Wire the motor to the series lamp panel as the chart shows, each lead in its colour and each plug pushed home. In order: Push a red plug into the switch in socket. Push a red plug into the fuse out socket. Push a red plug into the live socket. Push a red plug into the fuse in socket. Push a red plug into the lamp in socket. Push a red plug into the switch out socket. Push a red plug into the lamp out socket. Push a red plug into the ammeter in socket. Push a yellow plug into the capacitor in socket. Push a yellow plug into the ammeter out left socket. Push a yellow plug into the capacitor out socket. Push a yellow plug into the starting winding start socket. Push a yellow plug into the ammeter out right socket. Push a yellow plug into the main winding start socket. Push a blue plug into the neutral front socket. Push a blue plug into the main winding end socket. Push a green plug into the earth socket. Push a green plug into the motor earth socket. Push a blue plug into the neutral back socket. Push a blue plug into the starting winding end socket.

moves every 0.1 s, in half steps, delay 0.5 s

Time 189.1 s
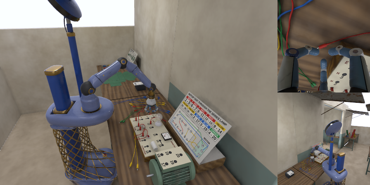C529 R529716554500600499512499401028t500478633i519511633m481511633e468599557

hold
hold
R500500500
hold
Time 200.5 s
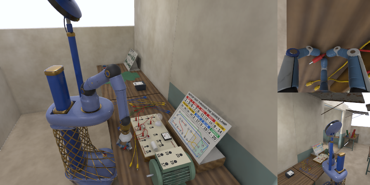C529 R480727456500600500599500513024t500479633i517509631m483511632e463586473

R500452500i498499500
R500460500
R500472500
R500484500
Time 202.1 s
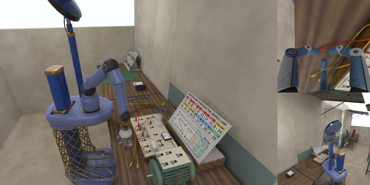C529 R480719455500600500600500498029t500478632i520512633m481511633e461581477

R500508500
hold
Ri501501501m499500501
hold
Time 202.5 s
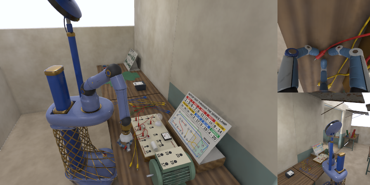C529 R481727454500600500598500481028t500478632i519511633m481511632e464587474

Rt500500501
hold
Rm499500502
Rt500499502i501502502
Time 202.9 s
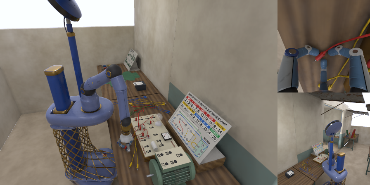C529 R481727454500600500598500481027t500478632i519510632m481511632e464588474

hold
Rt500504501i497499501m503498501
R500506500t500509501i492496501m508495501
R500504500t500502499i497499499m502498499
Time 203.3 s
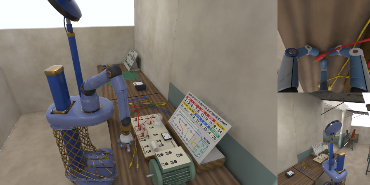C529 R481727454500600500598500481027t500478632i519510632m481511632e464588474

Rt500508495i488493492m512493492
Rt500514490i481489484m519489484
Rt500517489i479488482m521488482
Rt500514492i486491490m515490488
Rt500510495i485493490m514492489
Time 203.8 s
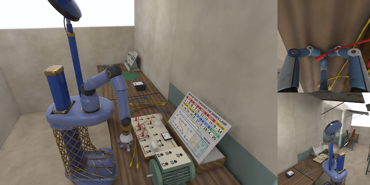C529 R481727454500600500598500481016t500484632i514508632m486508632e464587474

Rt500495505i504504506m496503505
R500498500t500498503i500501503m500500502
R500494500t500504498i493497496m507496496
R500486500t500505498i494497496m507496496
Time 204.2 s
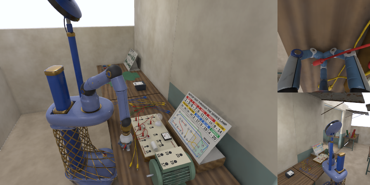C529 R481728454500600500598500481000t500492627i507503626m494503627e464588474

R500472500t500502500i497499499m503499499
R500450500t500500501i499500500m501500500
R498438501i499501501
R498444501m501500500
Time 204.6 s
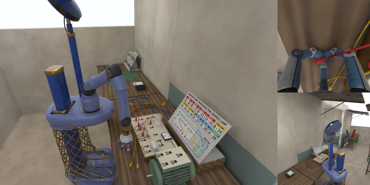C529 R481727454500600500598500481001t500491630i507503630m493504630e464587474

R502462499t500498501i503502502m497502501
R502482499m497501501
Rm498501501
hold
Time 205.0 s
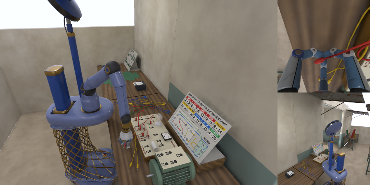C529 R481718454500600500598500481000t500491631i507503631m493504631e460580478

hold
hold
hold
hold
